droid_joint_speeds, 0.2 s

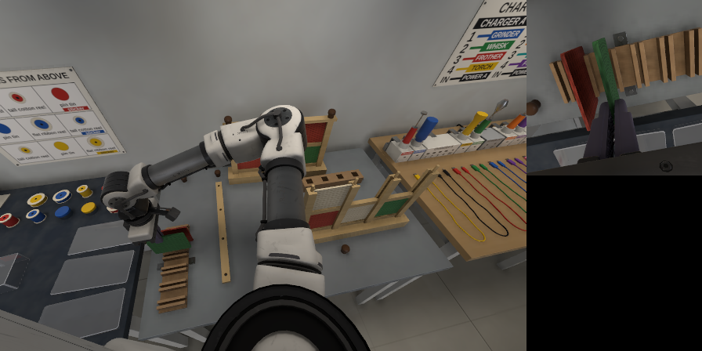R joints -5 99 -104 117 -88 73 5, 448 384 869, 0 1 -100, -90 -43 0, 4. Torso joints 664. Base. Head 14 48. Camera 247 19 1454, 65 16 -74, 24 -97 0

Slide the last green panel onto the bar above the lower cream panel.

[0.51, 0.23, 0.30, 0.20, 0.30, 0.14, -0.33, 1.00, 0.000, 0.000, 0.000, 0.00, 0.00, 0.00]
